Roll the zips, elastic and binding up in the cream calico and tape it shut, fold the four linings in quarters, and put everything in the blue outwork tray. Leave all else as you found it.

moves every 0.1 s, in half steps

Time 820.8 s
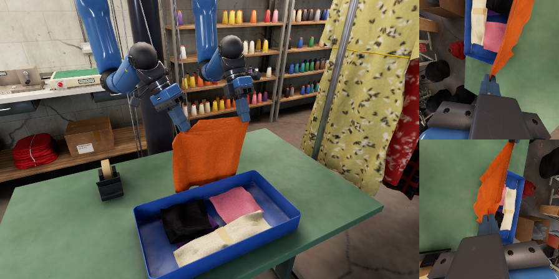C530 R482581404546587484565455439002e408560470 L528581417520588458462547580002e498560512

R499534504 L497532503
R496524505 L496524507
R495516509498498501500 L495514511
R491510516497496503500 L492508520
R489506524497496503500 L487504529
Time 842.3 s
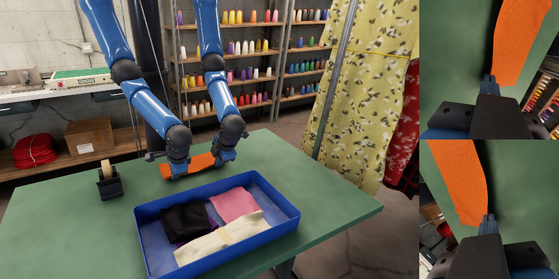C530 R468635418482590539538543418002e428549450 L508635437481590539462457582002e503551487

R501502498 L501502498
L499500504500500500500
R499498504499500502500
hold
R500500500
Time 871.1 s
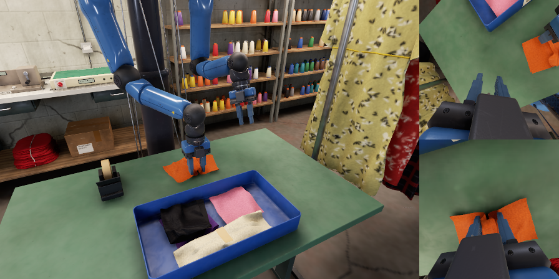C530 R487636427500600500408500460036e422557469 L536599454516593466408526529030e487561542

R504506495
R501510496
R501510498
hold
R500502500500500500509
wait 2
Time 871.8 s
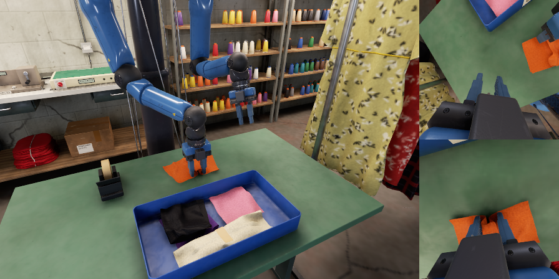C530 R488638426500600500408500460037e423556467 L536599454516593466408526529030e487561542

hold
hold
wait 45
R499502502500500500508
hold
hold
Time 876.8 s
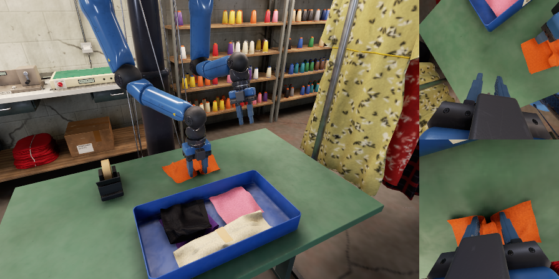C530 R488638426500600500408500460053e423556468 L536599454516593466408526529030e487561542

hold
R498502499500500500508
hold
R500502500500500500508
hold
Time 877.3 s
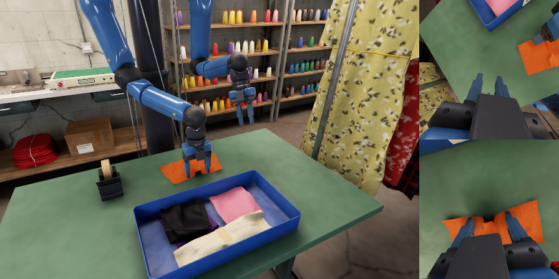C530 R488638426500600500408500460069e423556467 L536599454516593466408526529030e487561542

R499502502500500500509
hold
R500502500500500500508
hold
R498502501500500500508
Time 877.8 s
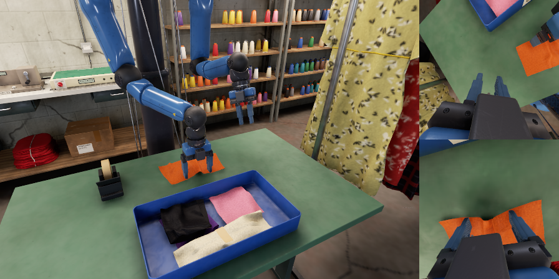C530 R488638426500600500408500460093e423556467 L536599454516593466408526529030e487561542

hold
hold
R500502500
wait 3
R500490500500500500497
R498478499
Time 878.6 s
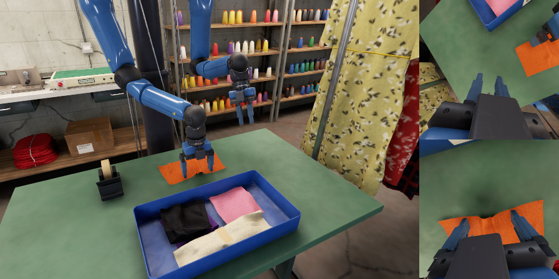C530 R488637426500600500408500460094e423556468 L536599454516593466408526529030e487561542

R498476501500500500496
R499482502
R500490500
hold
hold
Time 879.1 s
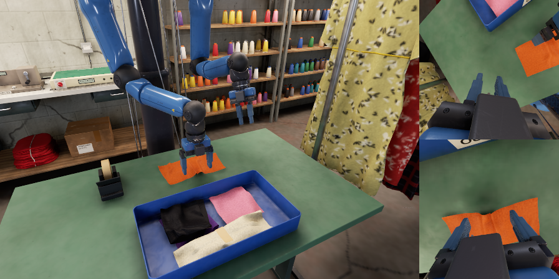C530 R488633426500600500408500460090e422557468 L536599454516593466408526529030e487561542

R500500500500500500495
hold
R499500502500500500495
hold
R500498500500500500495
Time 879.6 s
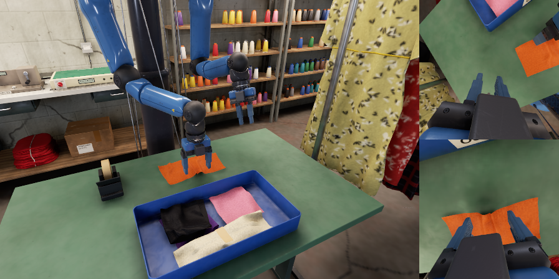C530 R488633426500600500408500460075e422557468 L536599454516593466408526529030e487561542

hold
R500500500500500500495
hold
R500500500500500500495
hold
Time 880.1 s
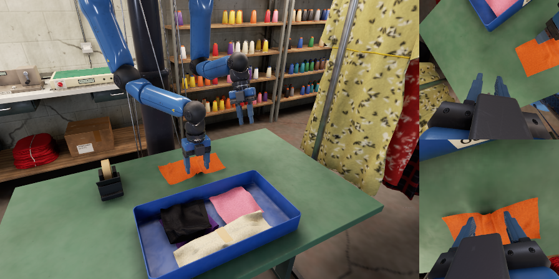C530 R488633426500600500408500460065e422557468 L536599454516593466408526529030e487561542

R500500500500500500495
hold
R500498500500500500495
hold
hold
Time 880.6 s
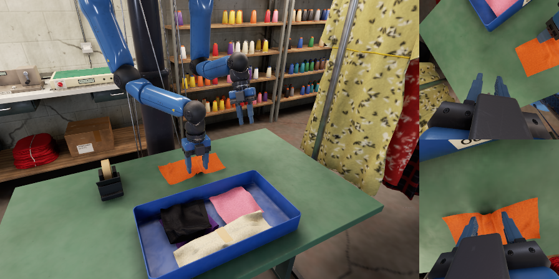C530 R488633426500600500408500460055e422557468 L536599454516593466408526529030e487561542

R498500501500500500495
hold
R500500500500500500495
hold
R500500500500500500495
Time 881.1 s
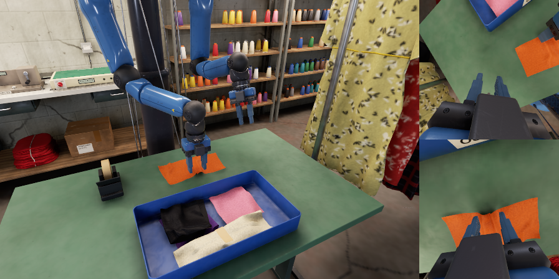C530 R487633426500600500408500460040e422557468 L536599454516593466408526529030e487561542

hold
R500500500500500500495
hold
R499498502500500500495
hold
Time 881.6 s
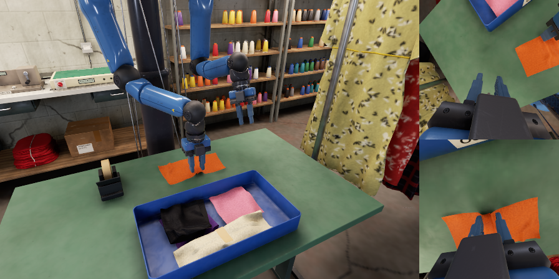C530 R487633427500600500408500460030e422557469 L536599454516593466408526529030e487561542

hold
R500504500
R500506500
R500510500
R500516500500500500497
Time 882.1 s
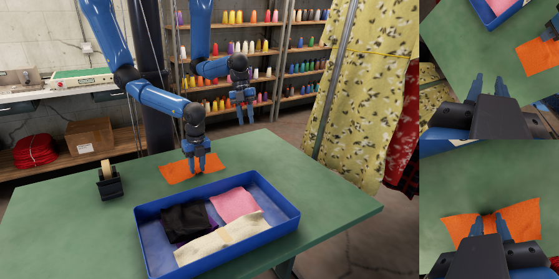C530 R487635427500600500408500460030e422557468 L536599454516593466408526529030e487561542

R500520500
R498518501
R498510501
R499504502
hold
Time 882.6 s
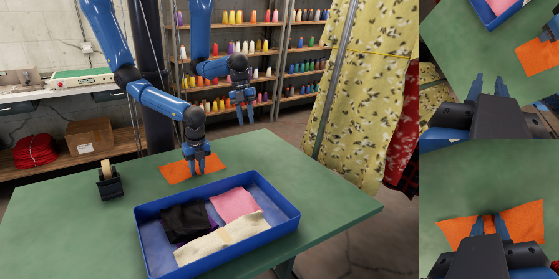C530 R487638427500600500408500460027e423556468 L536599454516593466408526529030e487561542

hold
hold
hold
R498502501500500500495
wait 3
R500504500500500500495
hold
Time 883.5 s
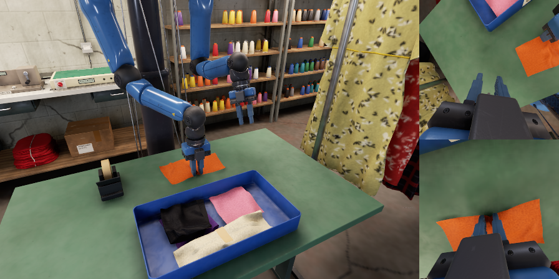C530 R487638427500600500408500460017e423557468 L536599454516593466408526529030e487561542

R498502501500500500495
hold
R500504500500500500496
hold
R498502501500500500497
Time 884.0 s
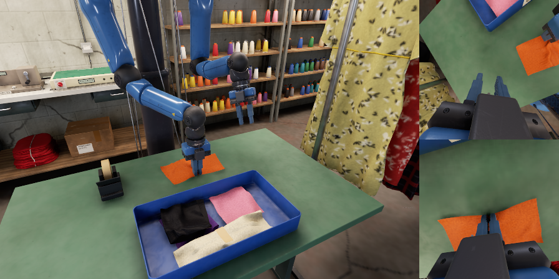C530 R487638427500600500408500460007e423557468 L536599454516593466408526529030e487561542

hold
R500504500
hold
R500504500500500500497
hold
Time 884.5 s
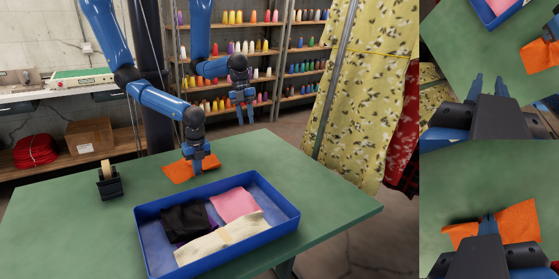C530 R487638427500600500408500460002e423557468 L536599454516593466408526529030e487561542

hold
R500504500500500500504
R499498502
R498492501
R498484501
R499480502
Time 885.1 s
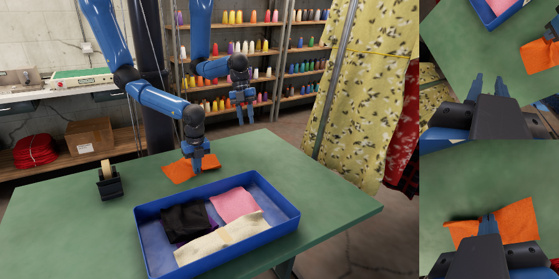C530 R487636427500600500408500460002e421557469 L536599454516593466408526529030e487561542

R499480504
R499480504
R499480502
R499482502
R499486502
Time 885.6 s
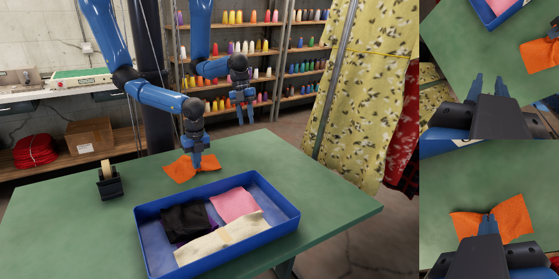C530 R487631428500600500408500460003e420558470 L536599454516593466408526529030e487561542

hold
R500498500
hold
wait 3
R501506498
R503512497
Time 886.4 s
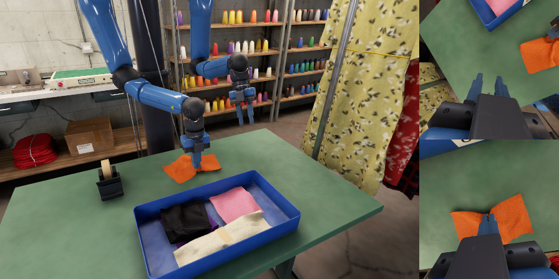C530 R487631427500600500408500460003e420558470 L536599454516593466408526529030e487561542

R504512495
R503510497500500500510
R502506499500500500507
hold
hold
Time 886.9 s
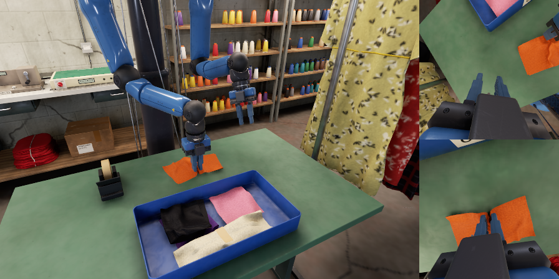C530 R488633427500600500408500460009e421557469 L536599454516593466408526529030e487561542

R500498500500500500507
R501500498
hold
hold
hold
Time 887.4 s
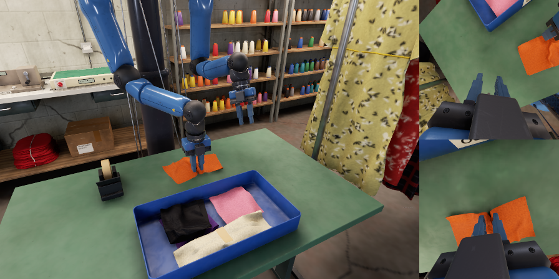C530 R488633427500600500408500460019e422557468 L536599454516593466408526529030e487561542

hold
R499500502500500500509
hold
R500502500
R501506498
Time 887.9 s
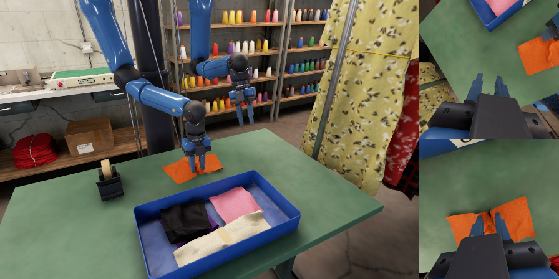C530 R488634427500600500408500460028e422557469 L536599454516593466408526529030e487561542

R501510498
R498516499
R500520500
R500516500
R500512500
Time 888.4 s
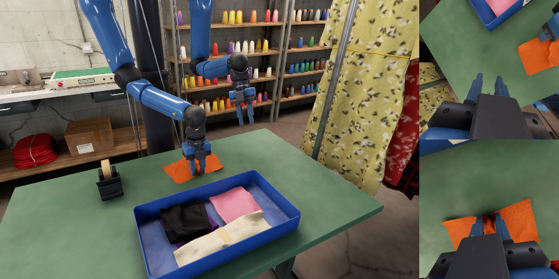C530 R488638426500600500408500460028e423556468 L536599454516593466408526529030e487561542

hold
R500502500498500499509
hold
hold
hold
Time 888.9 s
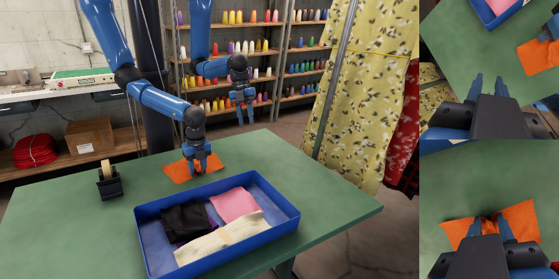C530 R488638426500600499408500461037e423556468 L536599454516593466408526529030e487561542

R498502499500500500508
hold
R498502501500500500508
hold
R500502500500500500509
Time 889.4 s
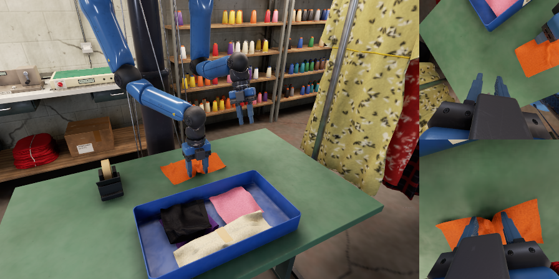C530 R488638426500600499408500461059e423556468 L536599454516593466408526529030e487561542

hold
R500502500500500500508
hold
R498502501500500500508
hold
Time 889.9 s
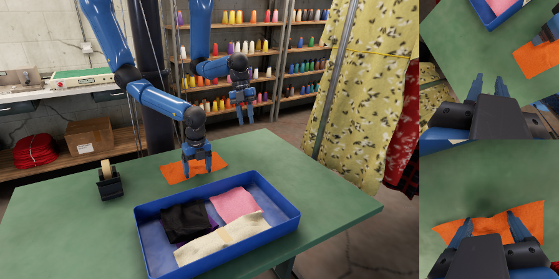C530 R488638426500600499408500461077e423556468 L536599454516593466408526529030e487561542

R500502500500500500509
hold
R498502501500500500508
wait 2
R500502500
hold
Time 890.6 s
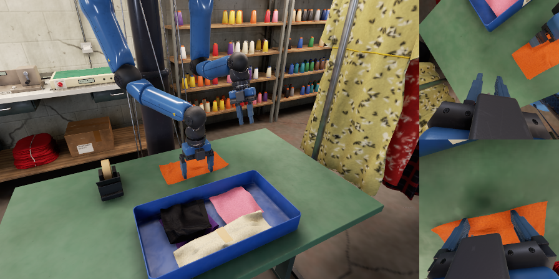C530 R488638426500600499408500461094e423556468 L536599454516593466408526529030e487561542

hold
R500492500500498500497
R500482500
R501482502
R501486502
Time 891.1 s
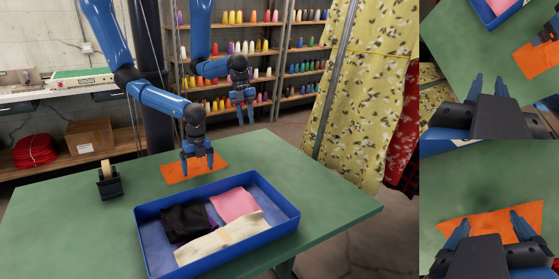C530 R488635427500600499408500460091e422557468 L536599454516593466408526529030e487561542

R502492501500500500495
R502496501
R502500501500500500495
R501500502
R501500502500498500495
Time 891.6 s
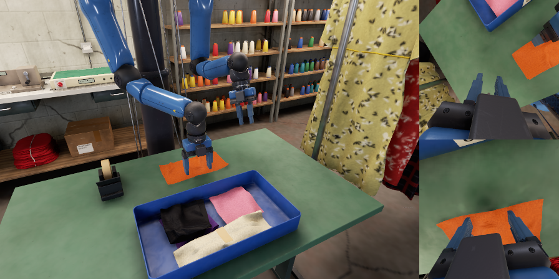C530 R488634427500600499409500460076e422557468 L536599454516593466408526529030e487561542

hold
R501498502500498500495
hold
R502500501500498500495
hold
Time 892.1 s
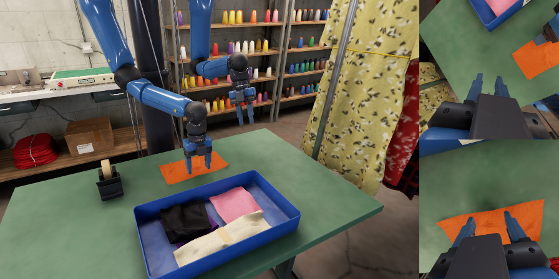C530 R489634427500600499409500458066e423557468 L536599454516593466408526529030e487561542

R499502502500500500495
R499504502
R499510502500500500495
R500512500
R498514501500500500495
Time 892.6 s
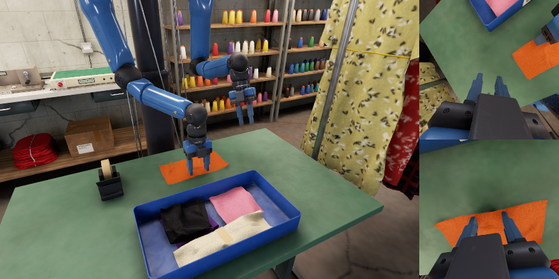C530 R489637428500600500409500458051e423556468 L536599454516593466408526529030e487561542

R500514500
R500510500500500500495
hold
R498502501500500500495
hold
